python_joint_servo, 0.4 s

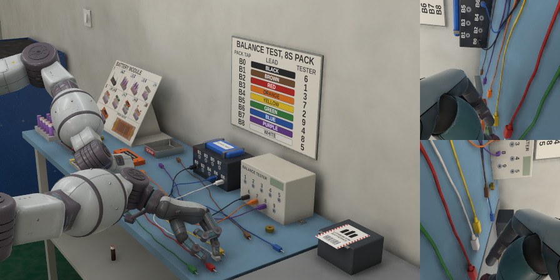R joints -48 93 72 117 18 -73 33, 673 -664 42, 4 -79 -61, 100 -1 8, 5, tips 21 40 153, 24 77 155, 9 54 93. L joints 142 -5 -115 97 66 -115 82, 676 -99 44, 2 78 -62, -100 -3 -7, 6, tips 21 -39 153, 24 -76 155, 9 -54 93. Torso joints 273. Base. Camera -26 -1702 763, 53 78 -32, 83 -56 0
right.servo_j([-0.832, 1.616, 1.249, 2.048, 0.317, -1.266, 0.575])
right.gripper.move(0.005)
right.move_thumb(0.021, 0.040, 0.153)
right.move_index(0.024, 0.077, 0.155)
right.move_middle(0.009, 0.054, 0.093)
left.servo_j([2.470, -0.096, -2.012, 1.696, 1.155, -2.001, 1.437])
left.gripper.move(0.006)
left.move_thumb(0.021, -0.039, 0.153)
left.move_index(0.024, -0.076, 0.155)
left.move_middle(0.009, -0.054, 0.093)
torso.move(0.273)
base.move(0.000, 0.000, 0.000)

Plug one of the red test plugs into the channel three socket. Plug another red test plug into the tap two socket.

right.servo_j([-0.861, 1.624, 1.219, 2.033, 0.276, -1.237, 0.621])
right.move_index(0.023, 0.076, 0.154)
left.servo_j([2.416, -0.095, -2.020, 1.689, 1.106, -2.006, 1.443])
left.gripper.move(0.005)
torso.move(0.276)
